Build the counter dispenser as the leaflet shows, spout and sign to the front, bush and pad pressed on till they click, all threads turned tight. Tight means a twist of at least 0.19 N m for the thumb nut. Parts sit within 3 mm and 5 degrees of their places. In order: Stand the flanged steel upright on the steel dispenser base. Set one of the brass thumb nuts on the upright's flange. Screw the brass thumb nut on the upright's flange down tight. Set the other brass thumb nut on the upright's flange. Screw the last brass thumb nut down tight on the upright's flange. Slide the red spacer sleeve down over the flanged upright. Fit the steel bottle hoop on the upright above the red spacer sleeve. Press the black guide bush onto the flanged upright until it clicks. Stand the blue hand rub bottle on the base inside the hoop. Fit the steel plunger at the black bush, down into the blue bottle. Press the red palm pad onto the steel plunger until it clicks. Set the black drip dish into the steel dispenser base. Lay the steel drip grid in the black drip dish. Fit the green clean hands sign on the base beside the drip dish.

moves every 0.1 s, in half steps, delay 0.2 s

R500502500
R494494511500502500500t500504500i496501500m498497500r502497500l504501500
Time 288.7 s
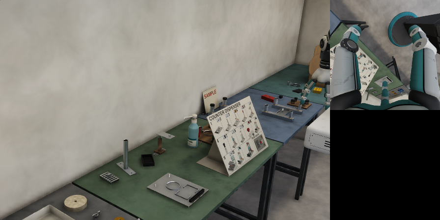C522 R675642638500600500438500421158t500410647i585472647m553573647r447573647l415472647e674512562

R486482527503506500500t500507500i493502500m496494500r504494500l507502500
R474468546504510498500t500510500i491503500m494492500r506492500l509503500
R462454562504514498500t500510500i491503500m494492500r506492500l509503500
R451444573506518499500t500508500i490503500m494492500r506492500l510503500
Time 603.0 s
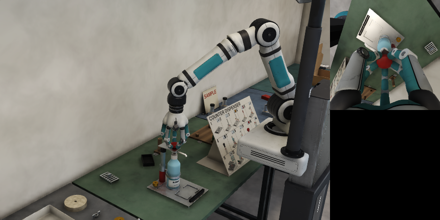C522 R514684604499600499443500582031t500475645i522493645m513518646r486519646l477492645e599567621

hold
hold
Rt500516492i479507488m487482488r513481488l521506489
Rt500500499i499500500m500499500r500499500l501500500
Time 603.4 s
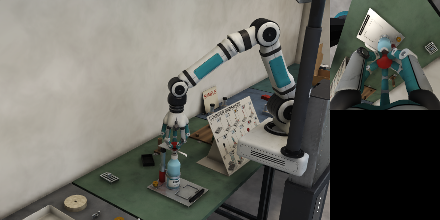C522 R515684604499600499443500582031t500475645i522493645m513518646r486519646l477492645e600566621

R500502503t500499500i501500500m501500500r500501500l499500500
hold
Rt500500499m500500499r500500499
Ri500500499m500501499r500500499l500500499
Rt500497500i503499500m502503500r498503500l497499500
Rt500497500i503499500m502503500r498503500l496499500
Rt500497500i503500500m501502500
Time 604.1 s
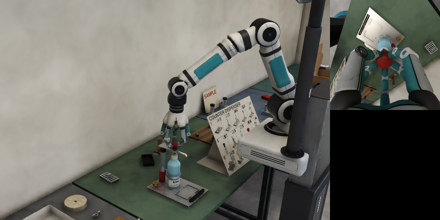C522 R515684604499600499443500582037t500472645i525492646m515520646r485521646l474491645e600566621

Rt500499500l499500500
R502496501i502500500m502503500r498502500
R502490501t500500501i502499501l499500501
R502484501t500499501i502499501m502503501r499502501
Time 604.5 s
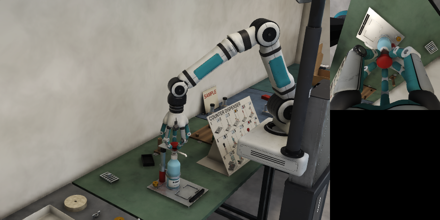C522 R515684604499600500443500582043t500469645i528491646m517522646r483523646l471490645e599567621

R502482501
R502486501
hold
hold
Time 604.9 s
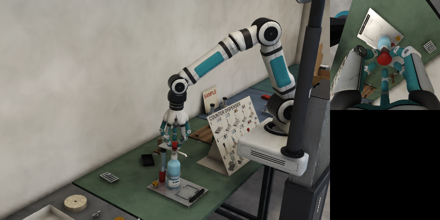C522 R514680604499600500443500582047t500469646i530490647m519525647r481526647l470490646e601566622

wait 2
R502488504502500504500t500501500i498500500m499498500r501498500l501500500
R501478511504500514500t500504500i495501500m497496500r503495500l504501500
R499476527510502526500r503495500
R492482545515506538500t500504500i496502500m497496500r503496500l504502500
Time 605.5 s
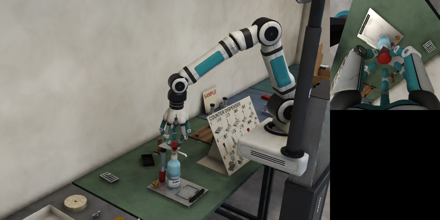C522 R514679604498600500443499582047t500469646i530490647m519525647r482525647l470490646e602565622

R481492565519514544500t500502499i496502498m497496498r503496498l503501499
R475500578522522543500t500499500i500501500m499500500r501499499l500500501
R472510575521520538500t500502500i499500500m499500500l502501500
R473518565518512532500t500508497i488503495m493490495r508490495l512504495
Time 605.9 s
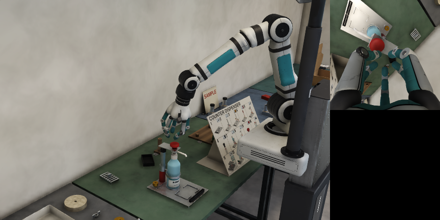C522 R511675614474596511450477584036t500473646i524492646m515521646r485520647l474492646e613562624

R471522561515506525500t500518491i476507486m485479486r515480486l524508486
R470526563515504523500t500499501i502499501m501501501r498502501l499499501
R458542574514504514500l491497505
R446560585513504503500
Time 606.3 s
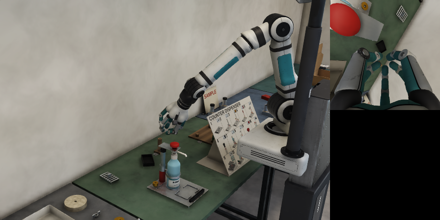C522 R504678629454585526467456584015t500482643i513495641m508511641r492511641l485495642e613562625

R440570583506504487500
R444572573497504475500r499502501
R452568559491504470500
R462558544487504466500
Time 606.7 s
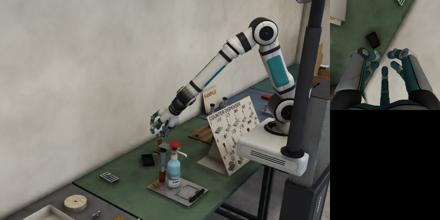C522 R494689645454582534469449581032t500475646i523492646m514519646r486519646l477493646e597567627

R466552532484502466500
R467552528482502465500
R469556526479502460500
R470558522476502457500
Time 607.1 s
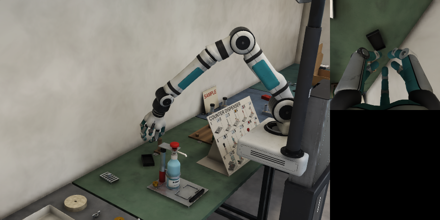C522 R485702655476593527461466586033t500475646i523492646m514519646r485520646l477492646e578579632

R473558517476502457500
R480554512479502462500
R489548507486502476500
R497538503493502489500
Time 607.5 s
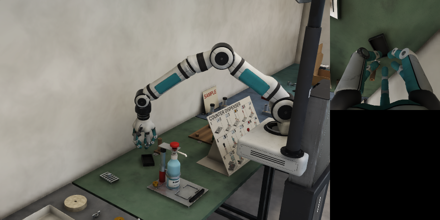C522 R479714659507599510456494590034t500475646i523492646m514519646r485520646l477492646e560599639

R502520501497500497500
hold
hold
hold
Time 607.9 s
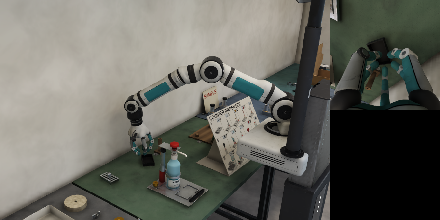C522 R478723660519598503457506590034t500475646i523492646m514519646r485520646l477492646e554612642

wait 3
R503498500
hold
hold
R503504500
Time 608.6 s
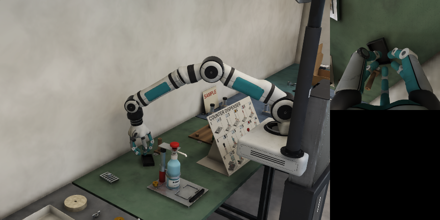C522 R478722660519598503457505590034t500475646i523492646m514519646r485520646l477492646e554612642

R506526499500496500500
R506548499500492500500
R506556499
R504548501
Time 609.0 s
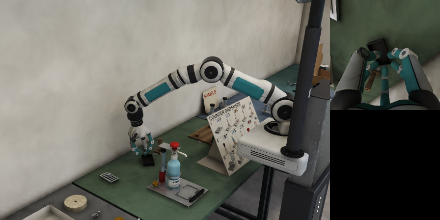C522 R478724659519598503456505590034t500475646i523492646m514519646r485520646l477492646e553612642

R504528501
R502510501
hold
R503500500
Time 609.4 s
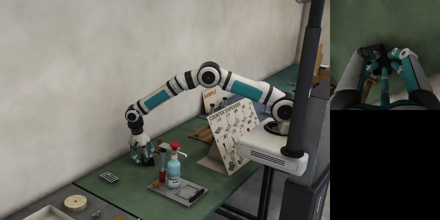C522 R478734659519598504454506589034t500475646i523492646m514519646r485520646l477492646e551618642

Rt500502500i499501500m499499500r501499500l501500500
Rt500505500i496502500m497496500r503496500l504501500
hold
Rt500505500i496501500m497496500r503496500l505502500
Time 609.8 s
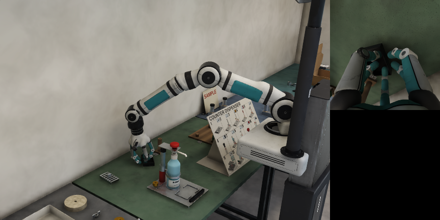C522 R478734659519598504454505589033t500475646i523492646m514519646r486520646l477492646e551618642

Rt500505500i496501500m497496500r503496500l505502500
Rt500505500i496501500m497496500r503496500l505502500
Rt500505500i496502500m497496500r503496500l505502500
Rt500505500i496502500m497496500r503496500l505502500
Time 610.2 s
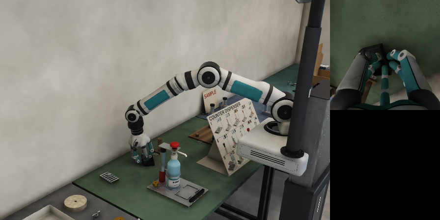C522 R478734659519598504454505589021t500482647i519494646m511515647r489515647l482494647e551618642

Rt500505500i495502500m499500500r503496500l505502500
Rt500505500i495501500r504495500l505502500
Rt500506499i500500499m500500499r504495499l506502499
Rt500507499r505494499l507502500
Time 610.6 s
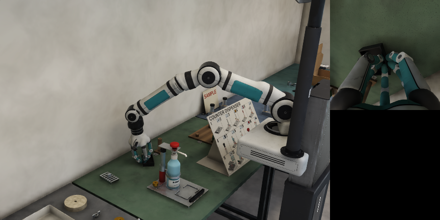C522 R478734659519598504454505589013t500487647i515496647m509512648r491511647l487496647e551618642

Rt500508499r506493501l508502501
Rt500505497i494501497m496496497r506492498l508502498
Rt500509493i487503494m492490493r508490490l513504490
Rt500514490i481505490m488485490r511485484l519507484
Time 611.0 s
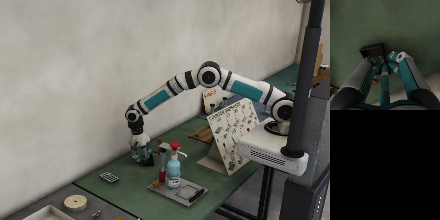C522 R478734659519598504454505589009t500490649i516496647m510513647r494508650l490497650e551617642

Rt500515490i481506489m488485489r512484483l520507483
Rr511484486l519506486
Rt500513492
Ri483504490
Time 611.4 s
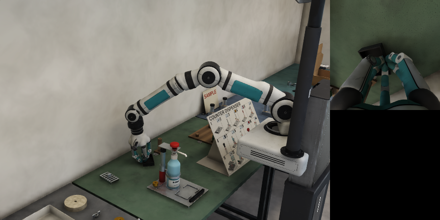C522 R478734659519598504454505589005t500491646i512497645m508510646r495507647l492497647e551618642

hold
R504496501
R506474499
R508446496t500511494i486503492m491488492r510486489l516505489
R523418485499500502500t500509495i488502494m493490494r508489491l513504491
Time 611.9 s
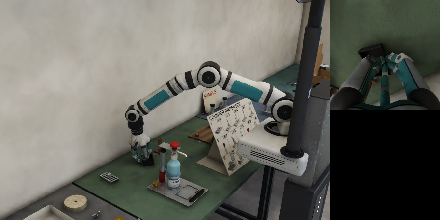C522 R479734659519598504454506589005t500492646i512497645m508510646r494508647l491498647e551617642

R543402473500500503500
R558396460500500503500t500510494i487503493m492490493r509488490l515505490
R568400452500500503500t500511493i485504491m491488491r510486489l517505489
R575408445499500502500t500513492i484504490m490487490r511485488l518506488
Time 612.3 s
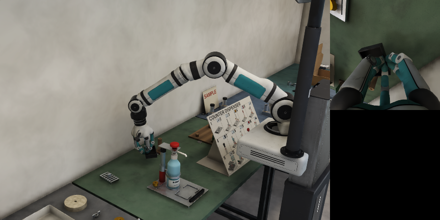C522 R483718656517598504454505588005t500491647i513497646m508510646r494508647l491497647e558603640

R582416440499500502500i483504489m490486489r512484487l519506487
R584424434499500502500
R586430429499500502500i483504490m490486490
R587440424
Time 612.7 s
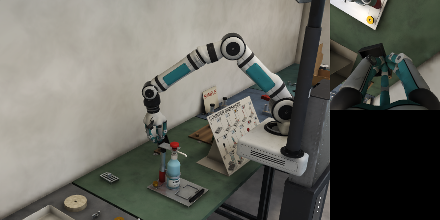C522 R498699645515599504453504588005t500492646i512497645m508510645r494508647l491497647e575582634

R588448420497498500500
R591462414496488502500
R590476408496472505500
R586494407495446506500
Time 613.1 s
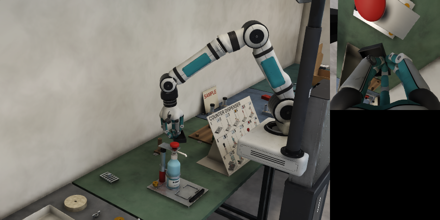C522 R516685629513599503453503588005t500491646i512497645m508510645r494507647l491497647e594569628

R577510408495426509500
R565528416497414510500
R552540426497410510500
R539550436501410508500
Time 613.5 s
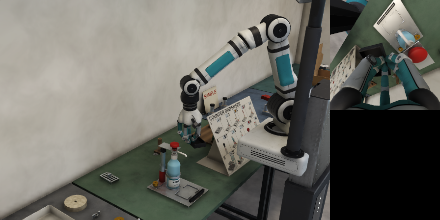C522 R534683609506600504424502565005t500491646i512497645m508510645r494507647l491497647e612562624

R531556443505410509500
R522562451508410509500
R515566456510412510500
R507570462514412509500
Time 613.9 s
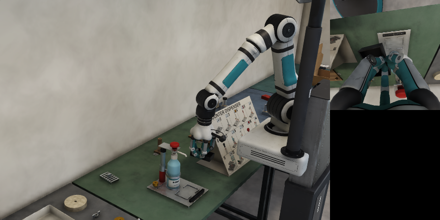C522 R543693595495600507400495504005t500491646i512497645m508510645r494507647l491497647e615562620

R501574467516412508500
R492578475518414507500
R487578484521416506500
R478568498521426506500
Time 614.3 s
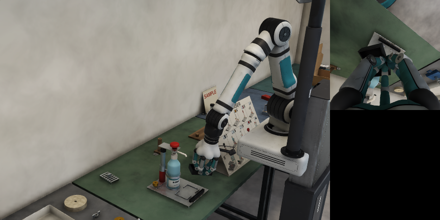C522 R544708586483598510420492441005t500492646i512497645m508510645r494507647l491497647e606565612

R471556510516442505500
R469542519509468505500
R474528523
R485514516
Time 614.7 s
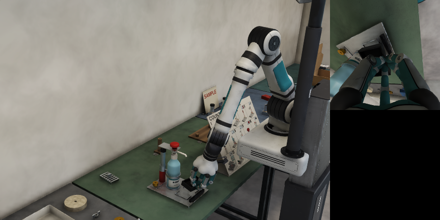C522 R539723585474596512462501407005t500492646i512497645m508510645r494507647l491497647e595572603

Rt500509495i488502494m493491494r509489492l514504492
R500500500500500500500
Rr509488491l514504491
hold
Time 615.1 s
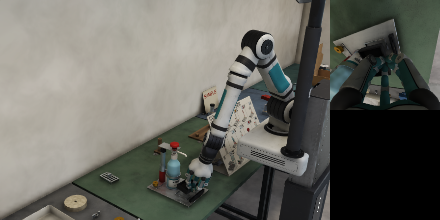C522 R535727588472595512467502406005t500491646i512497646m508510646r494508647l491497647e590575602

hold
hold
hold
R500500503
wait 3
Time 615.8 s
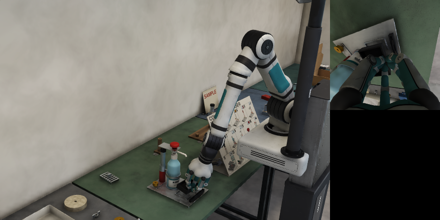C522 R535727588472595512467502406005t500491647i513497646m508510646r494508647l491497647e590575603

R500504503500500497500
R499508504501498493500
R499510504502498491500
R497508503502498491500
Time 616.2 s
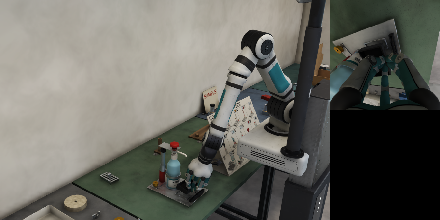C522 R535727588474596512467503406005t500491647i513497646m508510646r494508647l491497647e590575603

R499510502501498493500
R500512503
R502510501
R502506501
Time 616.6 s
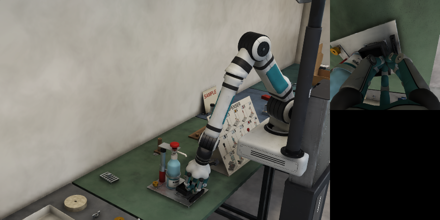C522 R534729588479597513469506405005t500491647i513497646m508510646r494508647l491497647e587577602

R502504501
R504504501
R506502502500500497500
hold
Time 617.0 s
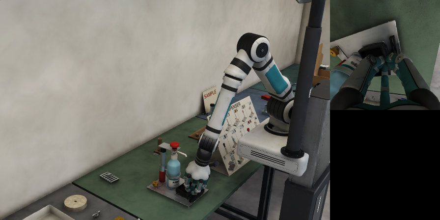C522 R534730588479597513469506405005t500491647i513497646m508510646r494508647l491497647e586578602

R500502503499500494500
R499506504499500489500
R497506503499500486500
R497506503499500486500t500510494i487503492m492489492l515505490
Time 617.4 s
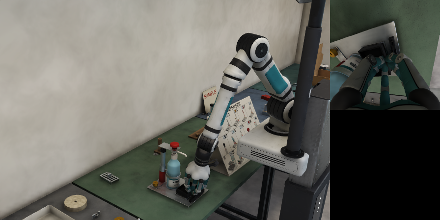C522 R535731588483598512469507405005t500491647i513497646m508511646r494508647l491497647e585578602

R499506502500500490500t500509494i488502493m493490493l514504491
Rt500510494i487503492m492490492l515505490
R502504501500500497500t500511493i485503491m491488491r510486489l517505489
Rt500513493i483504490m490487491r511485488l518506488
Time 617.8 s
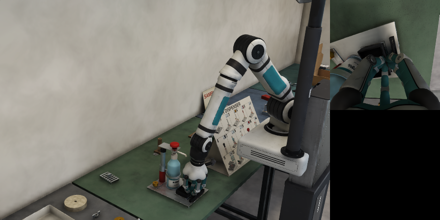C522 R534732588491599512470509405005t500491646i513497646m508510646r494507647l491497647e583580603

Rt500513492i483504489m489487490r512485487l519506487
hold
R500504503t500511493i485504491m491489491r510487489l516505489
Rt500500497i495500496m497497496r503497495l504502494
R499504504t500489500i506497500m504506500r494508499l491497499
R496502505t500485500i510495501m506509501r492512500l487496500
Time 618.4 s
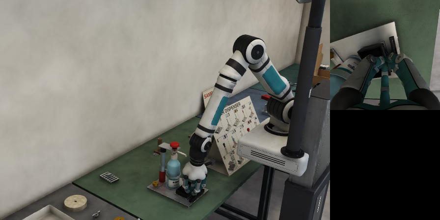C522 R534732589492599512470509405005t500491646i512497646m508510645r494507646l491497647e582580603

R497498503t500485501i511495502m506510502
R499496502t500492501i507497502m506509503r495508502
R500496503t500498501m505508503
Ri503498501m505507503
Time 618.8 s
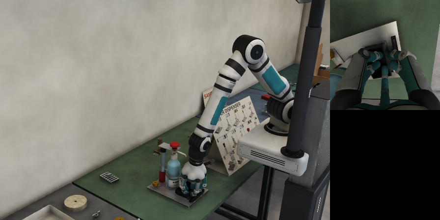C522 R534731589492599512470509405028t500476646i521493646m512516645r488517646l480493646e582580603

R502496501t500501500i501499500
R503492500
R503490500i499501500r500499500
R502488501
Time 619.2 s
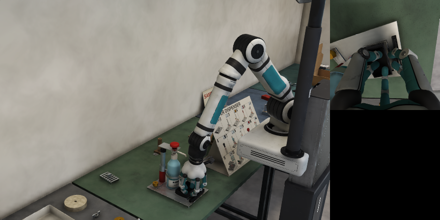C522 R533730589492599512470509405034t500475647i524492647m515521647r486520647l478493647e583580604

R502490501m501500501
R502494501m498497499
Rm497496499
hold
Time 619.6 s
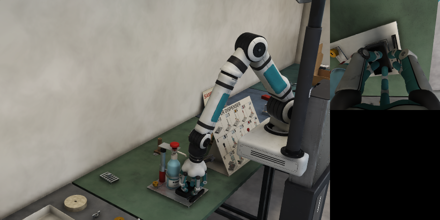C522 R534728589492599512470509405036t500476647i523493647m517523648r486519647l478493647e584578604

hold
R504504501502502510500t500504500i496501500m498497500r503497500l503501500
R506508499505502517500t500502499i497501499m498497499r502498499l502501499
R507508498505502517500t500506498i491503496m494492496r506493496l508503497
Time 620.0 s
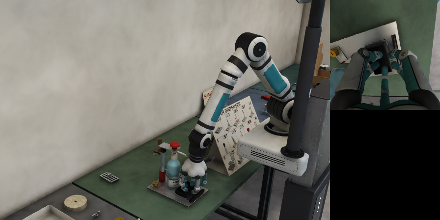C522 R533728589491599512469509405032t500476647i523493647m514520647r486519647l478493647e585578604

R507508498503502515500t500502500i498501500m498497500r501498500l502501500
R506512499t500502499i496501498m498497498r502497498l503501498
R503514500t500506497i491503496m495493496r505493496l508502496
R502512501t500499501i501500501m500500501r500501501l499499501
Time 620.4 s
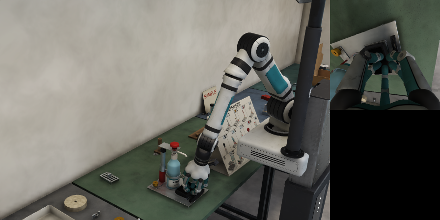C522 R534730589480597515467508406021t500480646i517495646m510515646r489514645l483495645e586578602

Rt500502499i497501499m498496499r502497499l503501499
Rt500506497i492502495m494492495r506493495l508503496
Ri490503494
Rt500503499i496501498m497497498r504497498l503501499
